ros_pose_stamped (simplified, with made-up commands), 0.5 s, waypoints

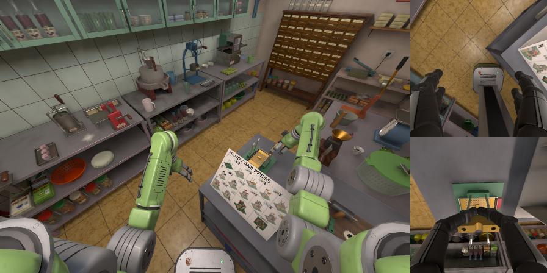R 618 -422 200, 17 17 -97, -69 72 0, 0, tips 18 -9 145, 18 4 146, -18 46 147, -18 -47 147. L 435 148 214, 0 0 -100, 0 -100 0, 126, tips 18 74 147, 18 -74 147, -18 -74 147, -18 74 147. Base. Camera 115 -1 833, 69 1 -72, 1 -100 0
right_pose: {position: {x: 0.6182, y: -0.4220, z: 0.2004}, orientation: {x: -0.371, y: 0.921, z: 0.046, w: 0.109}}
right_gripper: {position: 0.0000}
right_thumb: {thumb_x: 0.0184, thumb_y: -0.0086, thumb_z: 0.1454}
right_index: {index_x: 0.0184, index_y: 0.0044, index_z: 0.1461}
right_middle: {middle_x: -0.0184, middle_y: 0.0464, middle_z: 0.1466}
right_ring: {ring_x: -0.0184, ring_y: -0.0471, ring_z: 0.1466}
left_pose: {position: {x: 0.4350, y: 0.1483, z: 0.2138}, orientation: {x: -1.000, y: 0.000, z: 0.001, w: 0.000}}
left_gripper: {position: 0.1261}
left_thumb: {thumb_x: 0.0184, thumb_y: 0.0740, thumb_z: 0.1466}
left_index: {index_x: 0.0184, index_y: -0.0741, index_z: 0.1465}
left_middle: {middle_x: -0.0184, middle_y: -0.0741, middle_z: 0.1465}
left_ring: {ring_x: -0.0184, ring_y: 0.0741, ring_z: 0.1465}
base: {forward: 0.0000, left: 0.0000, turn_left: 0.000}

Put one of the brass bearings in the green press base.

right_pose: {position: {x: 0.6182, y: -0.4220, z: 0.1944}, orientation: {x: -0.371, y: 0.921, z: 0.045, w: 0.109}}
right_gripper: {position: 0.0001}
right_thumb: {thumb_x: 0.0184, thumb_y: -0.0063, thumb_z: 0.1446}
right_index: {index_x: 0.0184, index_y: 0.0013, index_z: 0.1441}
right_middle: {middle_x: -0.0184, middle_y: 0.0410, middle_z: 0.1465}
right_ring: {ring_x: -0.0184, ring_y: -0.0417, ring_z: 0.1465}
left_pose: {position: {x: 0.4352, y: 0.1490, z: 0.2148}, orientation: {x: -1.000, y: 0.000, z: 0.001, w: 0.000}}
base: {forward: -0.0002, left: -0.0003, turn_left: 0.000}
